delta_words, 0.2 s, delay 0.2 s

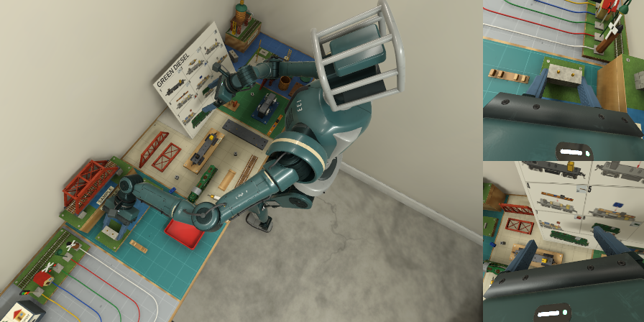R -41 873 681, -65 75 9, 14 0 99, 110. L -360 1024 172, -38 65 -66, -87 0 49, 55. Base. Camera 1057, 10 90 42, 99 -11 0

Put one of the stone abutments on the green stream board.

R right 0 L down 1 tipaway 0 open 15 B500500500
